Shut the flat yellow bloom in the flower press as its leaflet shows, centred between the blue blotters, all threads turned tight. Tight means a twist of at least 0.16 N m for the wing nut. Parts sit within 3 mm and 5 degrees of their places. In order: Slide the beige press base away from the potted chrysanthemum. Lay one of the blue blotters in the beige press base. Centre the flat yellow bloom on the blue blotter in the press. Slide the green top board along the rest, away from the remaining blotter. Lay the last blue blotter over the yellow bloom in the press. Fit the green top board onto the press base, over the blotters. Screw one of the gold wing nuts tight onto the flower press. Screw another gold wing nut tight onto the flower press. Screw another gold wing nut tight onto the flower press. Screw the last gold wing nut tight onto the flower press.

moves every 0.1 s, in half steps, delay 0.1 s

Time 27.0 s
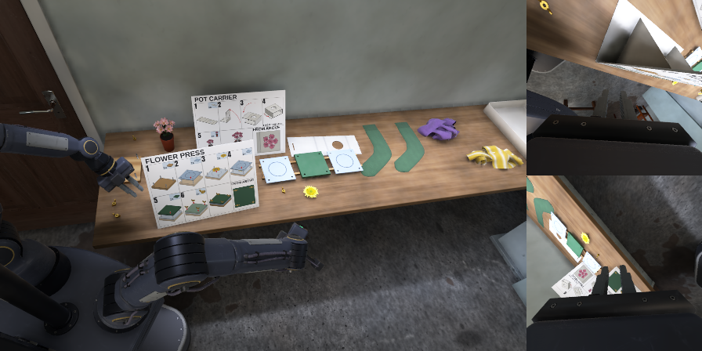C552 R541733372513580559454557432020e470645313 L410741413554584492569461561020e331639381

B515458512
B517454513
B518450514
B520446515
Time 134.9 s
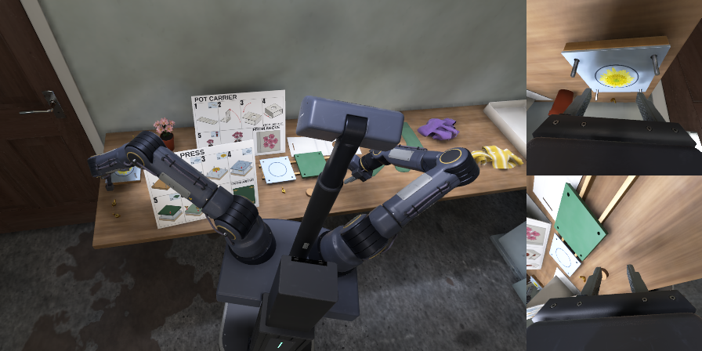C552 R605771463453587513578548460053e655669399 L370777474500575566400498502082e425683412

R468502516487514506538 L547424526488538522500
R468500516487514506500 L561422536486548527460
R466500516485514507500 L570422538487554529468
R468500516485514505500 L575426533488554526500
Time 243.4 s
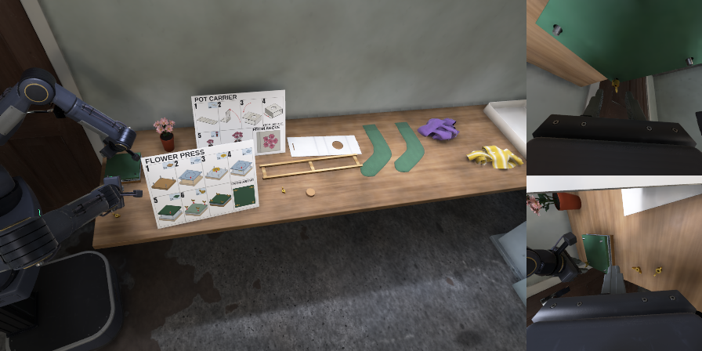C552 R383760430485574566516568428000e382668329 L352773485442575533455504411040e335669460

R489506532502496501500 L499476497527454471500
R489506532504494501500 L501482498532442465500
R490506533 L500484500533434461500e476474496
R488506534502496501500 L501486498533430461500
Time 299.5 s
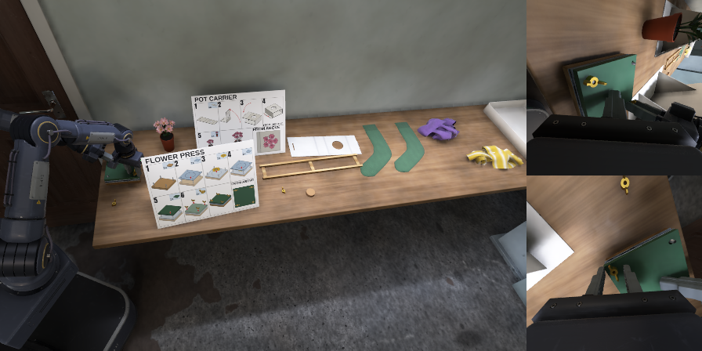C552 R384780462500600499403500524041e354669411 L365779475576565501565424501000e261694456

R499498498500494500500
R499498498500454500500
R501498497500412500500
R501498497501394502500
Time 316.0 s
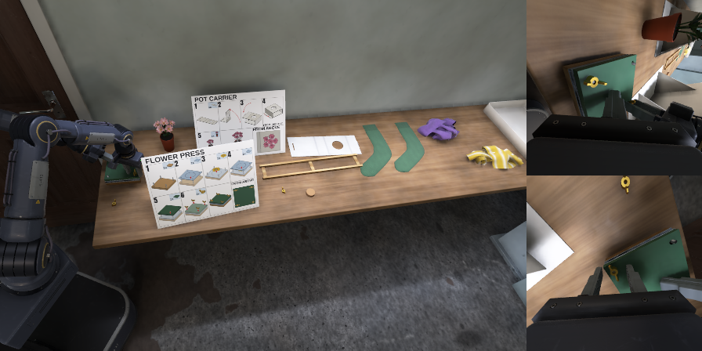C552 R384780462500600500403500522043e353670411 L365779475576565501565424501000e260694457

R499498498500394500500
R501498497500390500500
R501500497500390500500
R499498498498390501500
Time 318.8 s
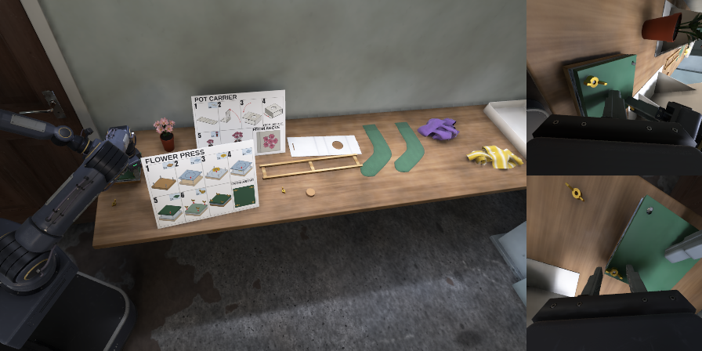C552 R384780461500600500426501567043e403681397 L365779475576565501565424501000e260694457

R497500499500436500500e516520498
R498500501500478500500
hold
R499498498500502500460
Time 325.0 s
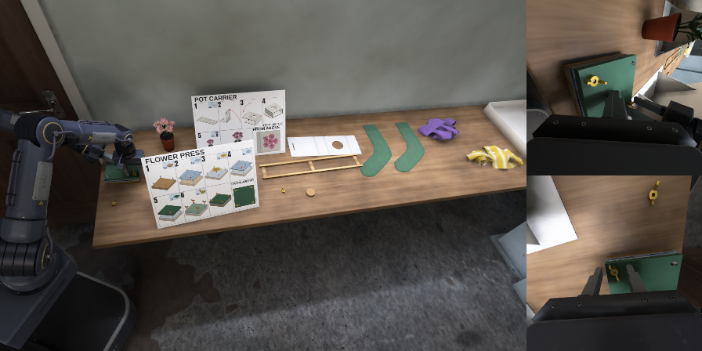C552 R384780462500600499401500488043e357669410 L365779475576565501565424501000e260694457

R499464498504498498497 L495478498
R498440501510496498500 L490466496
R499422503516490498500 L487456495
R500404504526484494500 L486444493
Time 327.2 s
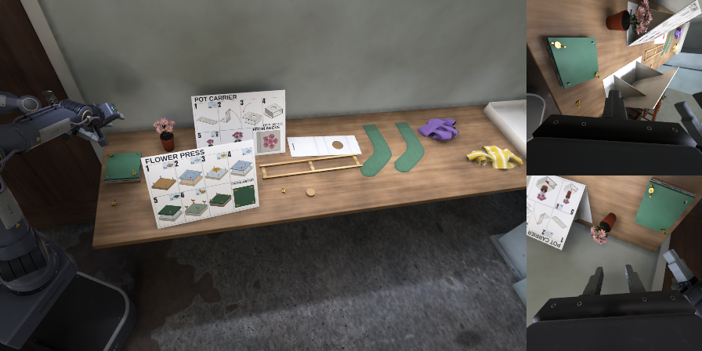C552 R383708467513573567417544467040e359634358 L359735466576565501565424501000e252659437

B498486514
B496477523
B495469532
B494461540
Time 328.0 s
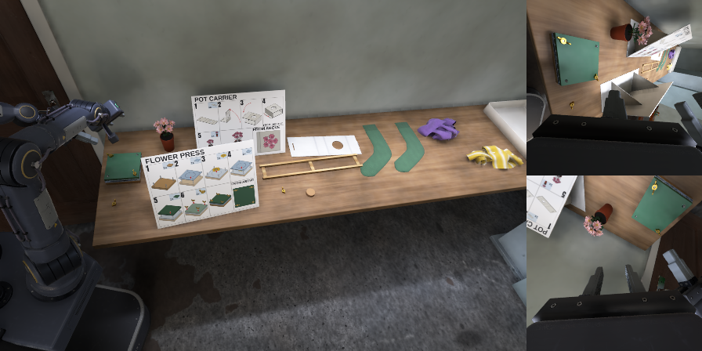C552 R382708470499573568425544451040e379634357 L359735464574565516564424514000e259659416

B492434566
B492432568
B492433569
B492433569
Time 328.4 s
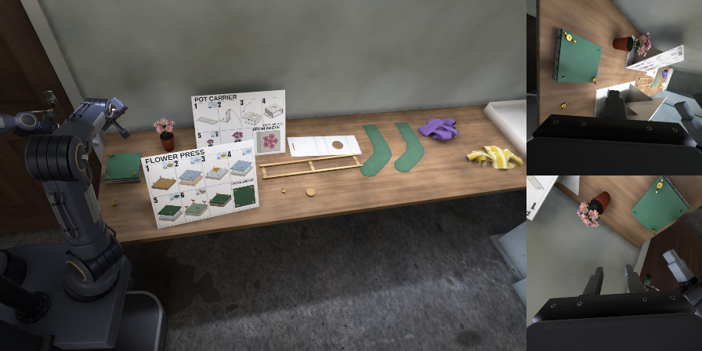C552 R382708473485573567436544437040e401634362 L361735462569565531559424526000e272659395

B492434567
B492435565
B492438563
B493445556
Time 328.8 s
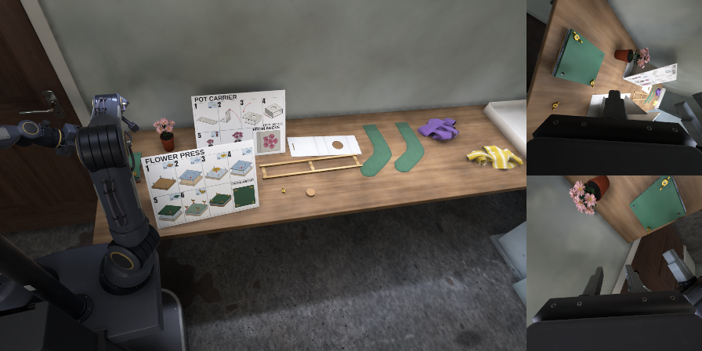C552 R381708475471573562451544425040e422634371 L362735460562565544553424538000e289659376

B493450552
B494457544
B495464537
B496472529
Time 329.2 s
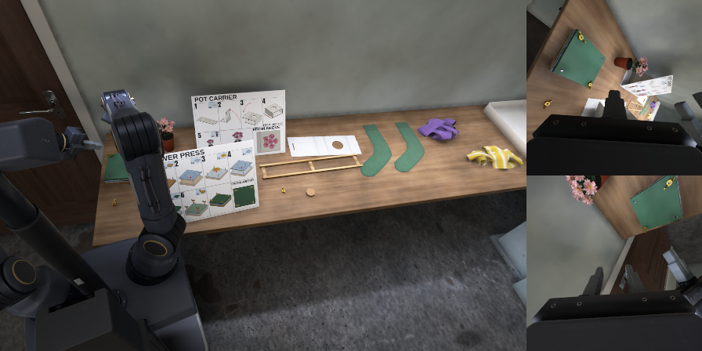C552 R379708477462573557463544419040e436634380 L363735459554565553547424546000e304659365

B496480521
B498488511
hold
hold
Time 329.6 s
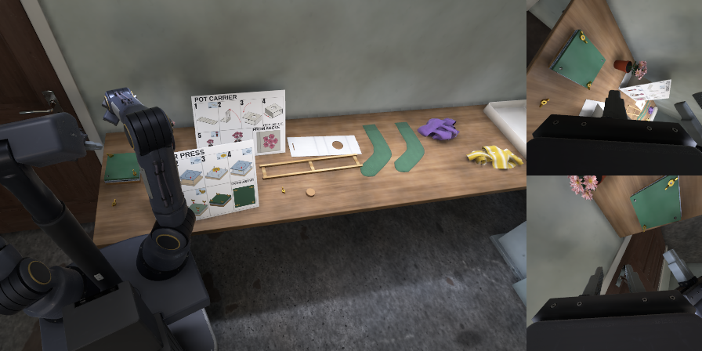C552 R379708477459573555467544417040e442634385 L364735459551565556544424548000e311659361

hold
hold
hold
hold
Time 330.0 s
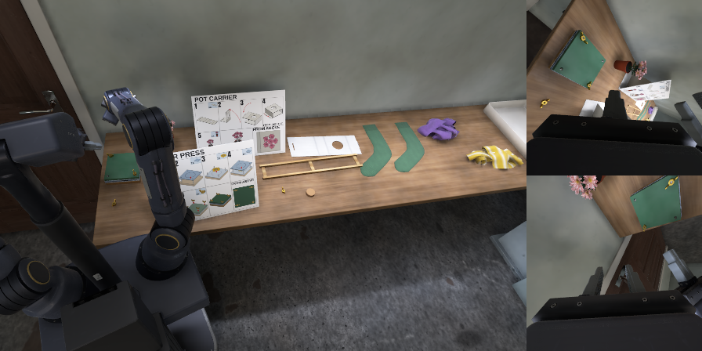C552 R379708477460573555467544417040e442634385 L363735459551565556544424548000e311659361

L501498498
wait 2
L501508492501506507540
L504520486501512516500
L507536475500522529500
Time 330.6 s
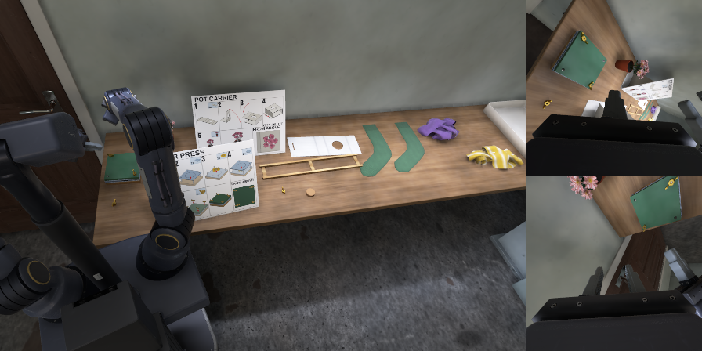C552 R379708477460573555467544417040e442634385 L364737458551567555548426546000e311659361

L509550465499532541500
L510558458498540548500
L509562456497544549500
L508566453494548548500
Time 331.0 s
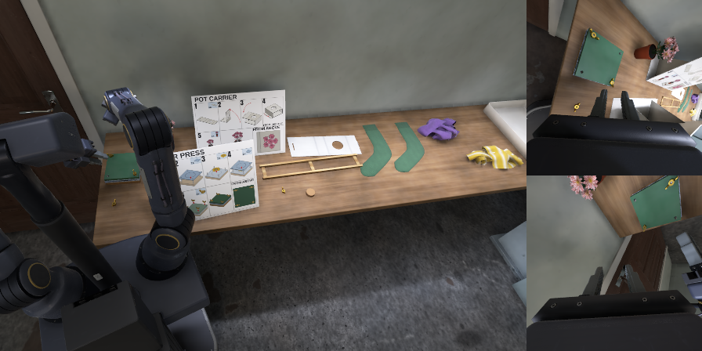C552 R379708477460573555467544417040e442634385 L365748450540581542578446530032e319656364

L508566453492550547500
L508564453489552543500
L508564453486554540500
L506564457483556536500
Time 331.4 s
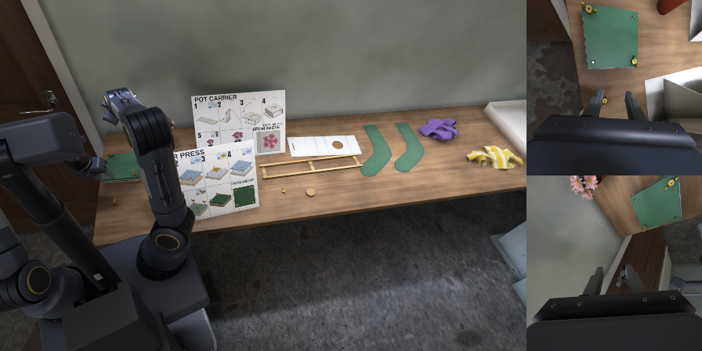C552 R379708477460573555467544417040e442634385 L367763441523594524597477497040e329655371

L506562459482554534500
L506558463482550529500
L505548469483542523500
L504534477487530514500
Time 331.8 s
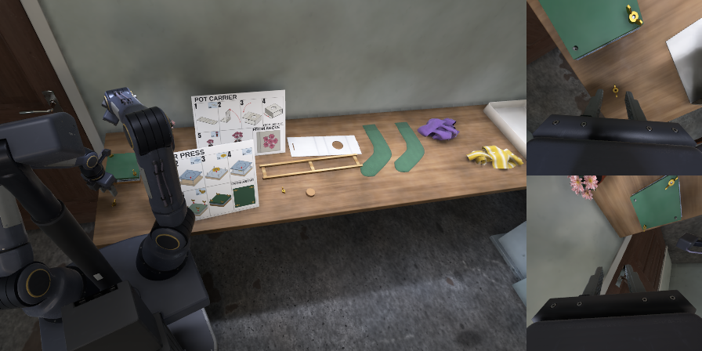C552 R379708477460573555467544417040e442634385 L368776432505600505592497460040e339660381

L501518487494516508500
L499506493498506504500
hold
hold
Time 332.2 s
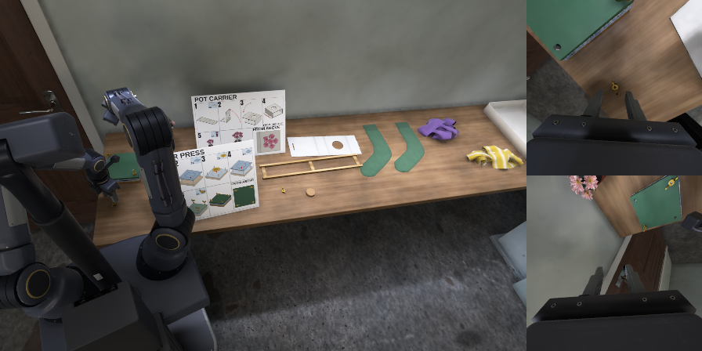C552 R379708477460573555467544417040e442634385 L368780430500600500587500450040e342663385

hold
L501510498500494500490
L502522496500490500500
L502530495500490500500
L502534495500490500500
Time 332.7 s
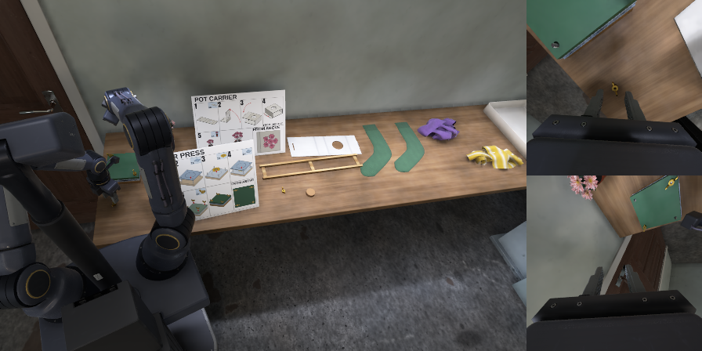C552 R379708477460573555467544417040e442634385 L368783430500600500588500453032e343664386

L502532496
L501526498
L501516498
hold
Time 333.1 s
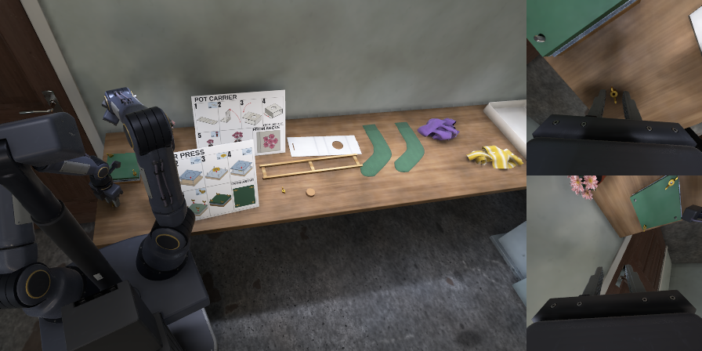C552 R379708477460573555467544417040e442634385 L369790430500600500590500457030e345668389

L498500499
L498500499500500500470
hold
L501498498
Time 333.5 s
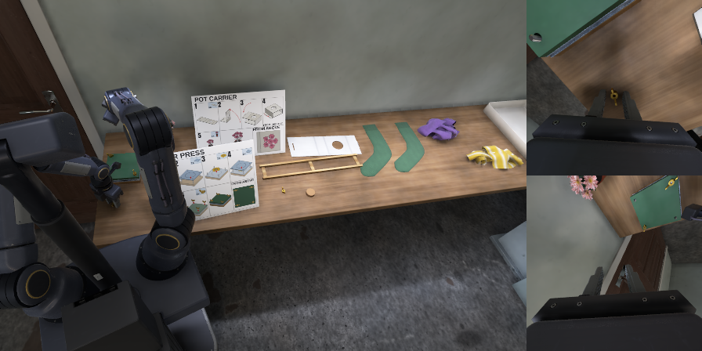C552 R379708477460573555467544417040e442634385 L369791430500600500590500457030e345669390

hold
hold
hold
hold
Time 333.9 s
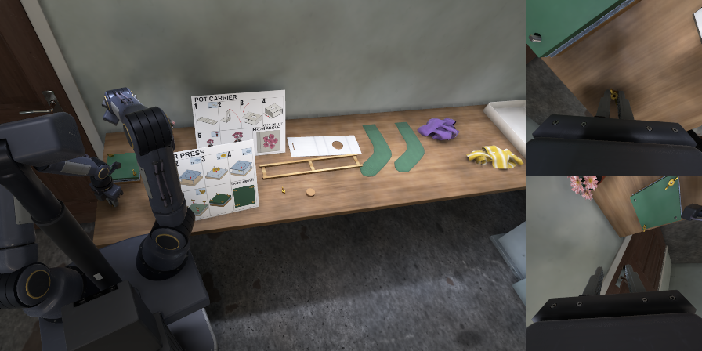C552 R379708477460573555467544417040e442634385 L369791430500600500590500457012e345669390

hold
R499504497501496498460 L501492498
R499510497502490496500 L499482497500498500500
R497518497503482493500 L499468493501488498500
R495526496504474491500 L499460487501474498500
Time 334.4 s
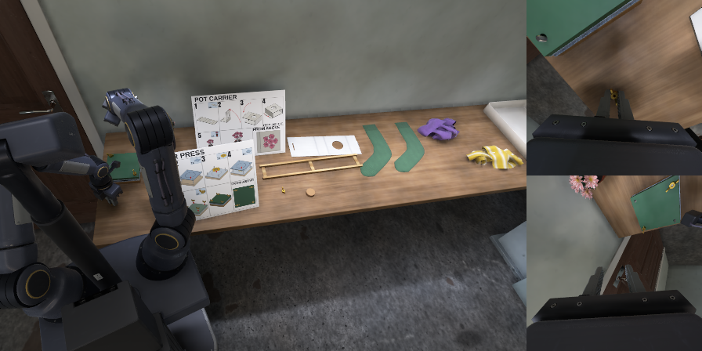C552 R379710477458573553472546415033e443635386 L369788430500600500591500459012e345668389

R495532496504468491500 L497452477500454500500
R495534496505466489500 L495452472500436500500
R495536498507464490500 L491450472501422498500
R493536497506464492500 L484450473501416498500
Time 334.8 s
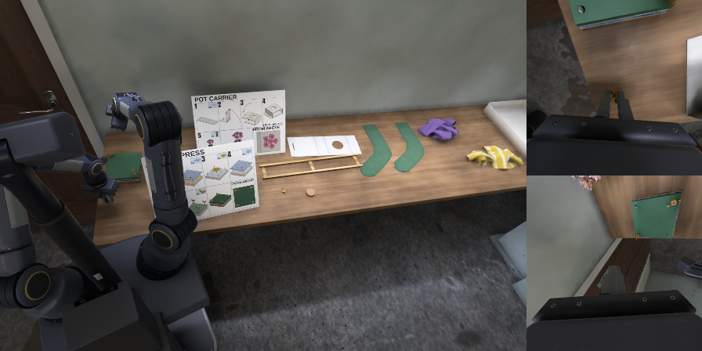C552 R377718477452575545497550414000e446636393 L368778425501600501600499498012e346659382

R495536498508464493500 L479448479499414497500
R495536498510464493500 L475448487499412497500
R493536497510464493500 L470452499499412497500
R494536495510464493500 L466456511499414497500e502482477
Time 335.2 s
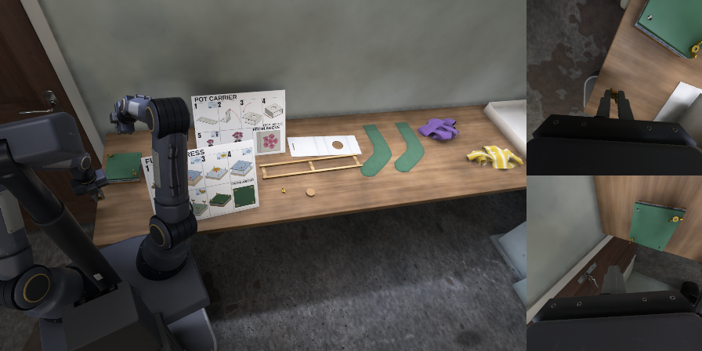C552 R376726477446576536523555419000e449640403 L363767422502600502581497559012e349650372

R495536496511464496500 L463464523498414499500e505492489
R495536498512464497500 L462472531498412499500
R495536498512464497500 L465480539498412499500
R494534495512464499500 L469486545498414499500
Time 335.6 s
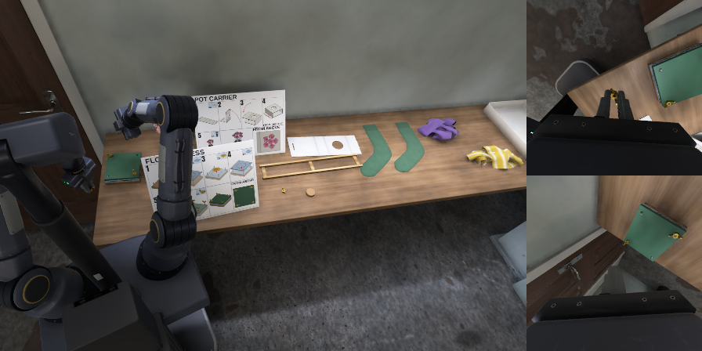C552 R375734477440575527545560434000e453645412 L355760428502600502526498596012e350647369

R495534496513466501500 L474496548498414499500
R497536497514464502500 L477504551500412500500
R495536496514464502500 L485512552500412500500
R495534496514466502500 L495520550498414499500
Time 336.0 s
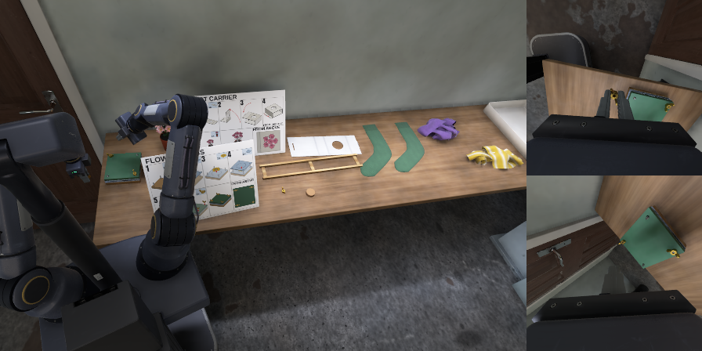C552 R374743477433573517560566454000e458653421 L350760439502600501461499592012e356652375

R495534496516468503500 L506528545498414499500
R496536494516466503500 L514534542500412500500
R495534496517466506500 L523536532499414502500
R495532496516468507500 L526536525499418502500
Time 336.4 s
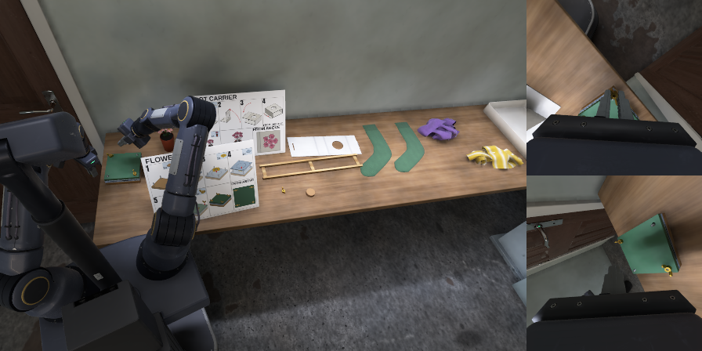C552 R373751476429570508567571478000e462662430 L352767449501600501413501549012e364661385

R498530495515474507500 L527534517499426502500
R497522497511480505500 L524526511500440500500
R497512497507486503500 L516516503500464500500
R497506497 L507508499500482500500
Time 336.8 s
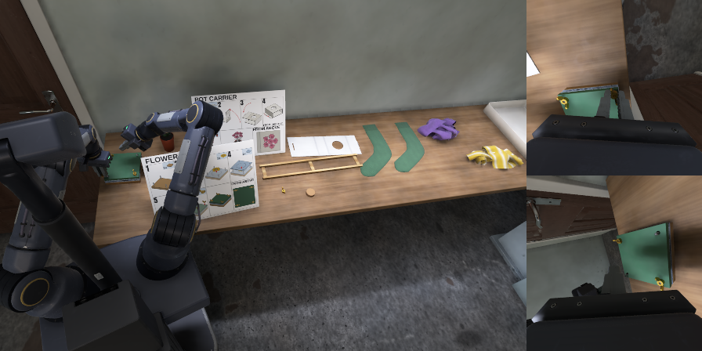C552 R372757476425566500566575498000e467671436 L357773453500600500400500501012e374670390

R499502497503498499500
R499498497 L499498497500498500500
R499498497500500500500
hold
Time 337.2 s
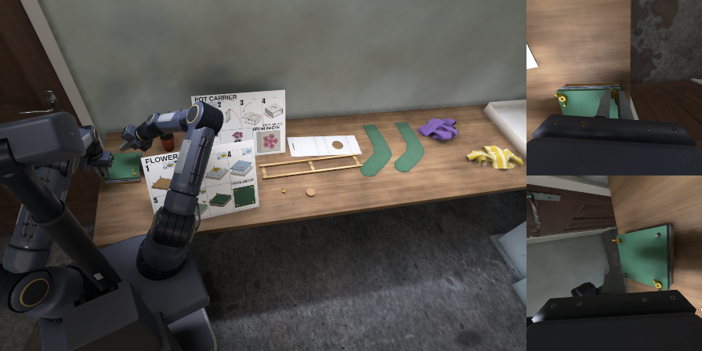C552 R372757476425566500566575500000e467673437 L358774453500600500400500496012e375671390

hold
hold
hold
L497498497
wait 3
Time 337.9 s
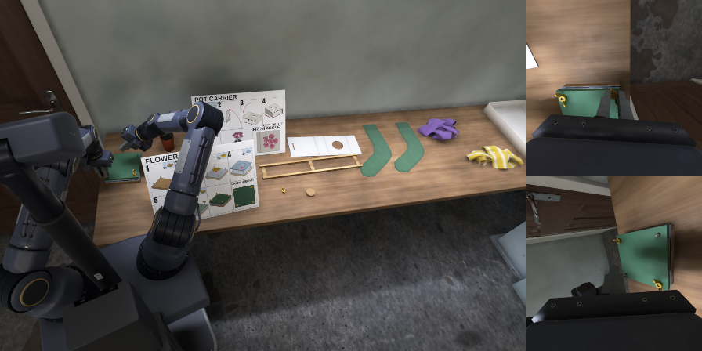C552 R372757476425566500566575500000e467673437 L357774453500600500400500496012e375671390

hold
Re480486495
Re464474492
Re460472491
Re458476490
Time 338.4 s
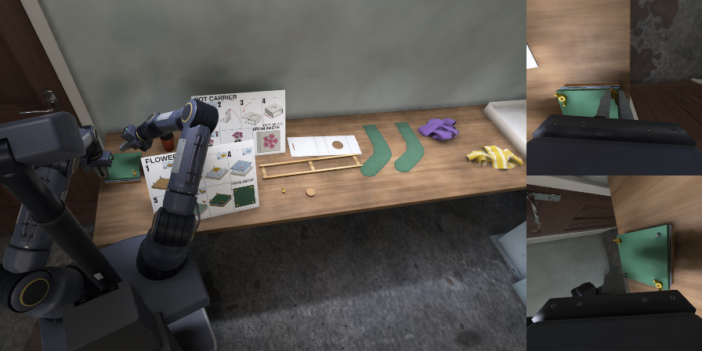C552 R372757476425566500566575500000e463670436 L357774453500600500400500496012e375671390

Re457478489
Re455478488
Re453480487
Re450482488
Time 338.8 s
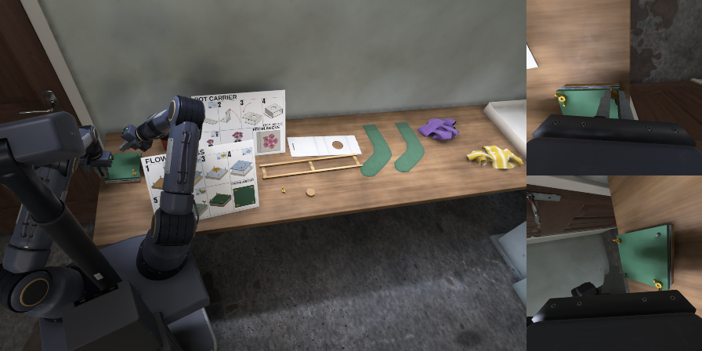C552 R372757476424566500566576500000e454664433 L357774453500600500400500496012e375671390

Re450484488
hold
hold
Re492500499
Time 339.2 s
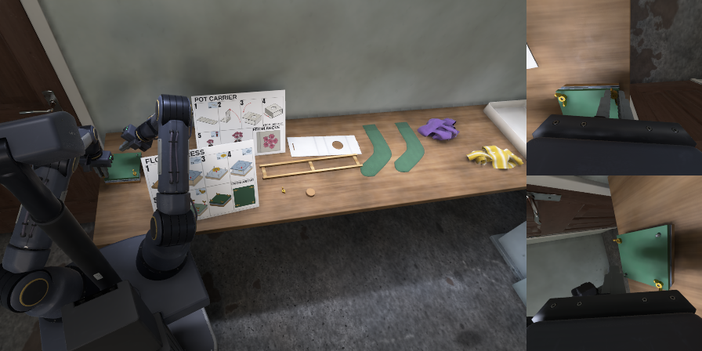C552 R372757476424566500566576500000e445661431 L357774453500600500400500496012e375671390

hold
hold
hold
L500500500
L499502502501498498500
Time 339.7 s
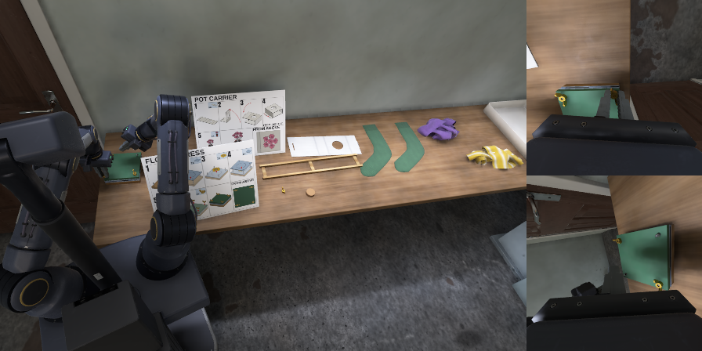C552 R372757476425566500566575500000e445661431 L357774453500600500400500496012e375671390

L498504504501496498500
L499504506502496501500
L499504508502496501500
L499504508500496500500
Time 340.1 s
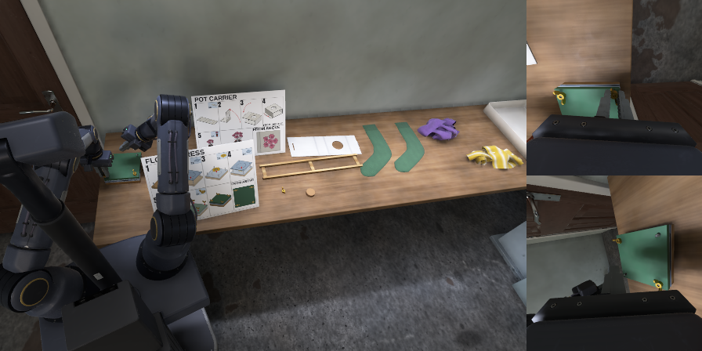C552 R372757476425566500566575500000e445661431 L357775454500600500400500494012e375672391

L497504507500496500500e507518508
L499504506500496500500e514520508
L500504504e510516507
L498504504502498501500e508512506
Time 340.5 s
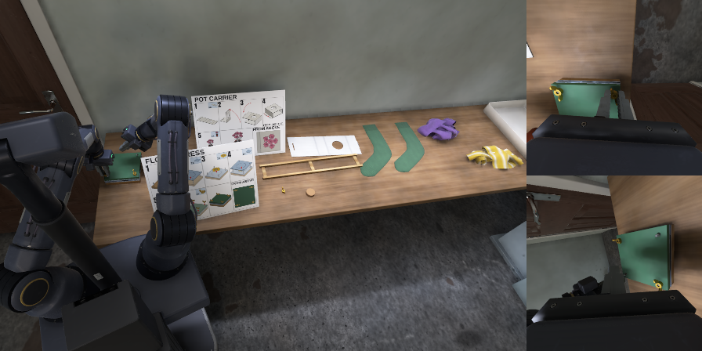C552 R372757476425566500566575500000e445661431 L357776456500600500400500491012e376675393

L498504499e505510504
L499504497e501506503
L499504497e498506504
L499504497e499508506
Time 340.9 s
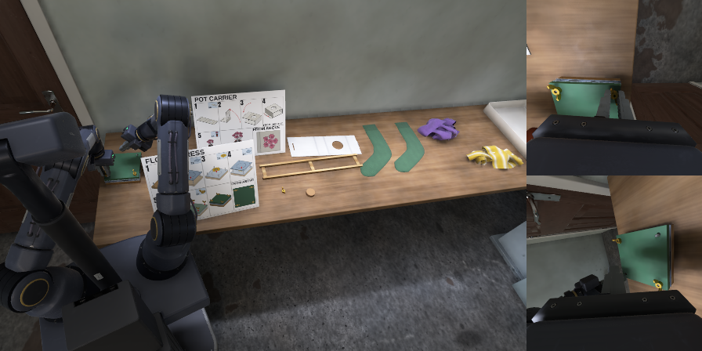C552 R372757476425566500566575500000e445661431 L357778457500600501401500490012e378677393

L499506497
L499506497
L499506497
hold
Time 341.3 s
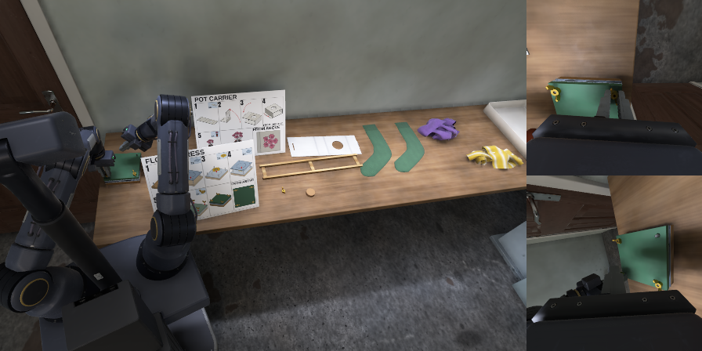C552 R372757476425566500566575500000e445661431 L357779457500600501401500490012e378678394

hold
R499506497 L499502497500546500500
R499514497 L499502497500592500500
R499522497 L499502497500608500500
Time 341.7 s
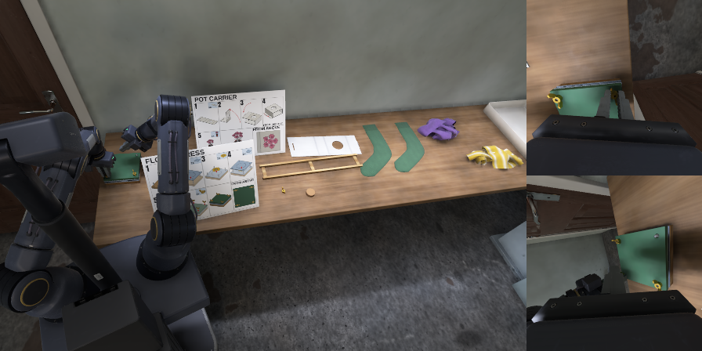C552 R372758476425566500566575500000e445661431 L357779457500600501401500513012e377677394

R499528497 L499502497500612500500
R499528497 L499502497500612500500
R499530497 L498502499502612501500
R498530499 L498502499502612501500
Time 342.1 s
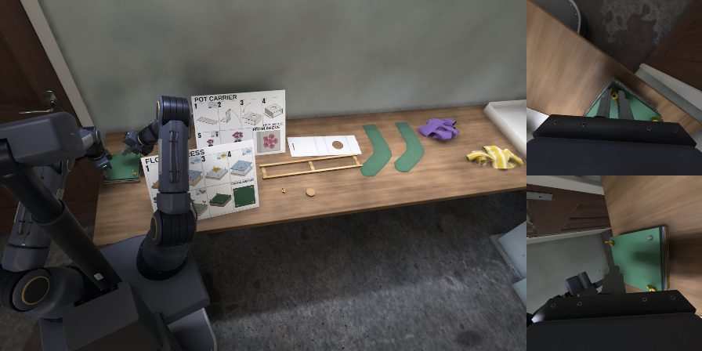C552 R372765476425566500566575500000e444665434 L357779457500600500444500583012e369675394

R498528499 L498502499502610501500
R499530497 L498502499502612501500
R499530497 L498502499502612501500
R499530497 L498502499502614501500
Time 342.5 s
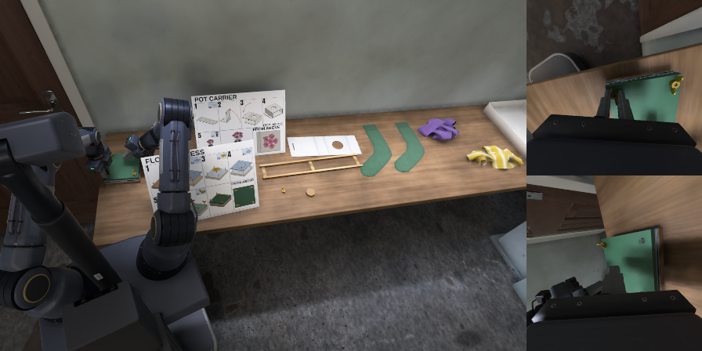C552 R372772476425566500566575500000e444670438 L357779457500600500523500597012e361673394

R499528497 L498502499502612501500
R499524497 L498502499502612501500
R499518497 L498502499502612501500
R499512497 L498502499502612501500
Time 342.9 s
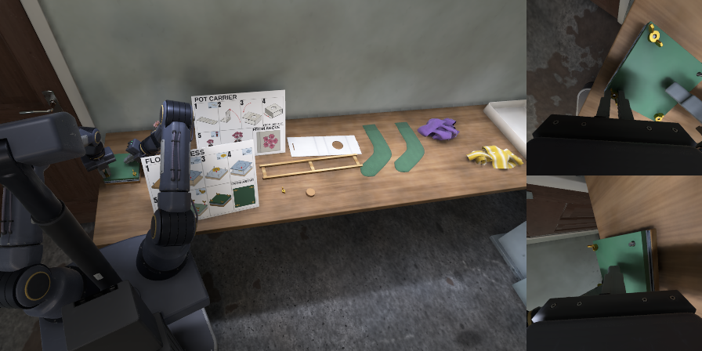C552 R372778476425566500566575500000e444675440 L357779457500600500587500549012e353673394

R499508497 L498502499502612501500
R499504497 L498502499502612501500
L498502499502614501500
L498502499502612501500
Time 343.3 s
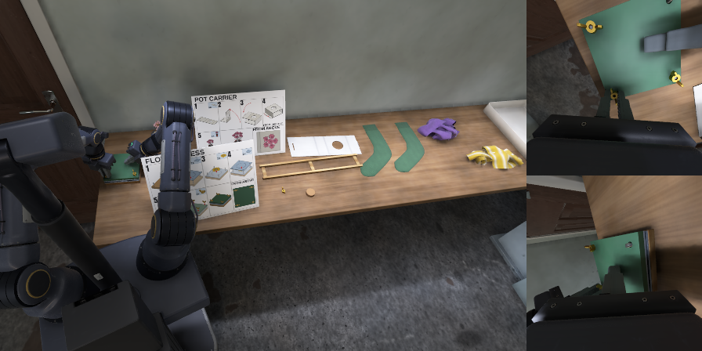C552 R372779476424565500565576500000e444676441 L357779457500600500594500467012e346675394

L500502500502610501500
L500502500502610501500
L500502500503614499500
L500502500503614499500
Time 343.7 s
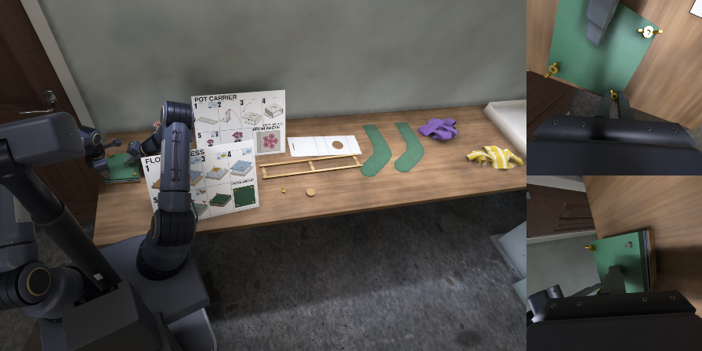C552 R372779476424565500565576500000e444676441 L357779457500600500539500408012e339677394

L500502500502612501500
L500502500502612501500
R501504498 L501502498503612499500
L501502498503612499500
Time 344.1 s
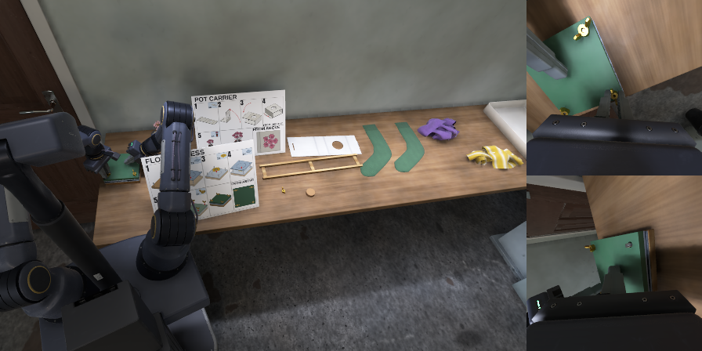C552 R372779476424565500565576500000e444676441 L357779457500600500457500410012e333681393

L499502497502610501500
L499502497500610500500
L499502497500612500500
R501502498501500498500 L499502497502612501500
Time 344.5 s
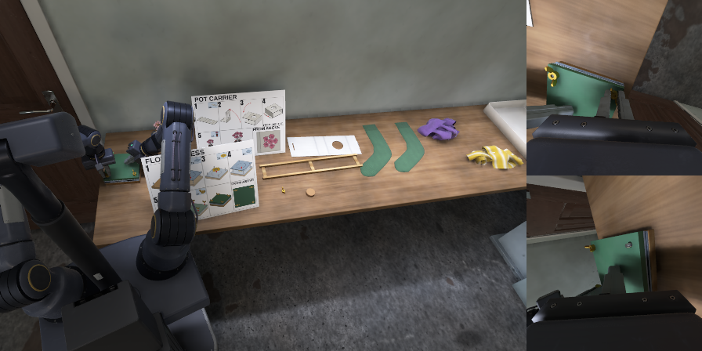C552 R372779476424565500565576500000e445676442 L357779457500600500404500471012e328684393

L499502497500604500531
L499502497500566500500
hold
hold
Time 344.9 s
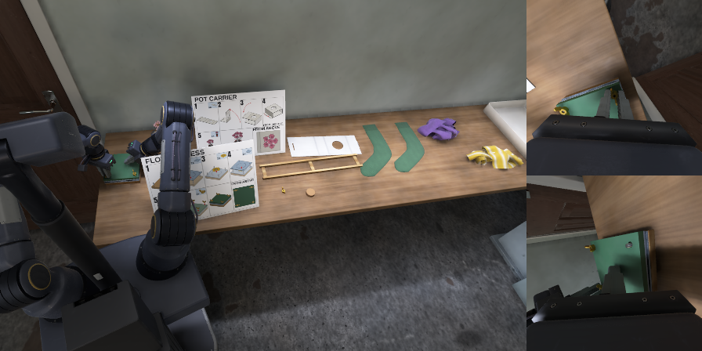C552 R372779476424565500565576500000e445676441 L357779457500600500405500530015e325688393

hold
hold
L501498498500494500500
L501498498500454500500
